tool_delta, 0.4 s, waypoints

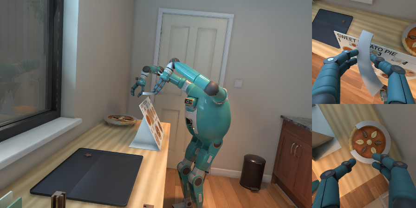R -145 248 1815, -29 90 -31, -85 -9 52, 37, tips 0 -28 145, 12 27 147, -12 27 146. L 5 160 1421, -50 83 -25, -23 15 96, 27, tips 0 23 145, 12 -21 146, -12 -23 146. Base. Camera 496, 2 17 99, 99 -10 0

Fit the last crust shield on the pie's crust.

R518530433481508545501t500500500i500500500m500500500 L500500500500500500485t500494498i500503499m500507498 B500500500
